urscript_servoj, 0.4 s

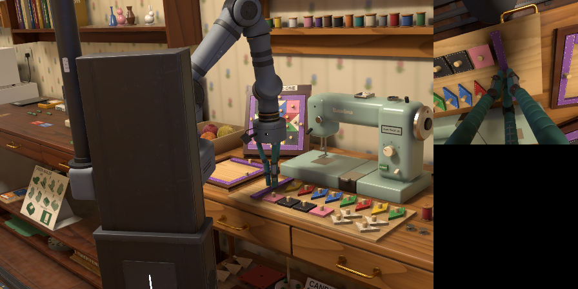R joints -3 57 37 136 -2 8 -54, 374 -205 800, 0 0 -100, 4 100 0, 10. Torso joints 736. Base. Camera -1140 -462 1376, 93 26 -28, 25 -97 -8
servoj([-0.0598, 0.9977, 0.6431, 2.3700, -0.0313, 0.1458, -0.9373])
rq_move(234)
set_torso([0.736])
set_base([0.000, 0.000, 0.0000])

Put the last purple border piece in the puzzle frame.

servoj([-0.1001, 0.9426, 0.5339, 2.3649, -0.0713, 0.2795, -0.8700])
rq_move(253)
set_base([0.000, 0.000, -0.0001])
